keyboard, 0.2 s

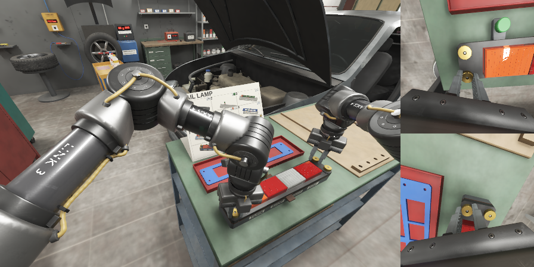R 475 490 499, 0 100 0, 79 0 -62, 23. L 105 491 270, 0 100 0, 99 0 12, 23. Base. Camera 556, 0 59 81, 100 0 0

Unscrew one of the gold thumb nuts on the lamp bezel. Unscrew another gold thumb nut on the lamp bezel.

R> q24 x23 L> q25 x23
